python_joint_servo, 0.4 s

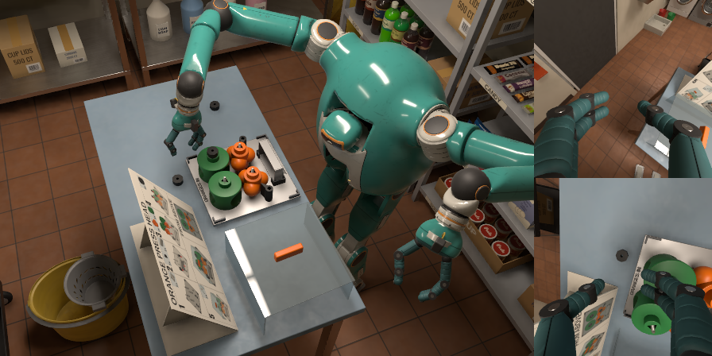R joints 93 68 -77 96 -88 81 47, 525 -258 160, 19 -1 -98, -98 -3 -19, 49, tips 0 -34 145, 12 33 146, -12 32 146. L joints 76 119 -45 112 -86 71 -49, 424 503 380, 65 20 -74, 31 -95 1, 39, tips 0 29 146, 12 -27 147, -12 -27 147. Torso joints 486. Base. Camera 984 696 1376, -39 -47 -79, -80 60 3
right.servo_j([1.623, 1.191, -1.347, 1.673, -1.539, 1.412, 0.815])
right.gripper.move(0.049)
right.move_thumb(0.000, -0.034, 0.145)
right.move_index(0.012, 0.033, 0.146)
right.move_middle(-0.012, 0.032, 0.146)
left.servo_j([1.320, 2.079, -0.792, 1.952, -1.501, 1.244, -0.862])
left.gripper.move(0.039)
left.move_thumb(0.000, 0.029, 0.146)
left.move_index(0.012, -0.027, 0.147)
left.move_middle(-0.012, -0.027, 0.147)
torso.move(0.486)
base.move(0.000, 0.000, 0.000)

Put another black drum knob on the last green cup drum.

right.servo_j([1.576, 1.124, -1.353, 1.536, -1.557, 1.392, 0.188])
right.gripper.move(0.050)
left.gripper.move(0.040)
left.move_index(0.012, -0.028, 0.147)
left.move_middle(-0.012, -0.028, 0.147)
